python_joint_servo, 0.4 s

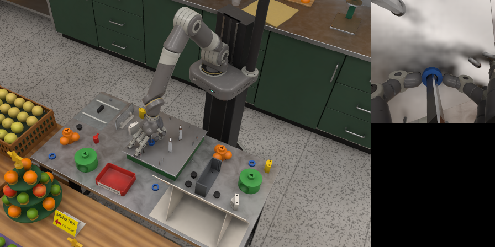R joints -7 35 -5 120 1 24 1, 535 18 76, 8 -1 -100, 98 -17 8, 33, tips 0 -31 158, 30 107 171, 0 26 160, -30 107 171. Torso joints 812. Base. Camera 1392 1009 1572, -52 -46 -72, -69 72 4
arm.servo_j([-0.129, 0.611, -0.095, 2.100, 0.009, 0.414, 0.015])
arm.gripper.move(0.033)
arm.move_thumb(0.000, -0.031, 0.158)
arm.move_index(0.030, 0.107, 0.171)
arm.move_middle(0.000, 0.026, 0.160)
arm.move_ring(-0.030, 0.107, 0.171)
torso.move(0.812)
base.move(0.000, 0.000, 0.000)

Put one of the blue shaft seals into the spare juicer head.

arm.servo_j([-0.129, 0.611, -0.095, 2.099, 0.008, 0.417, 0.014])
arm.gripper.move(0.048)
arm.move_thumb(0.000, -0.039, 0.159)
arm.move_index(0.030, 0.116, 0.164)
arm.move_middle(0.000, 0.034, 0.160)
arm.move_ring(-0.030, 0.117, 0.164)
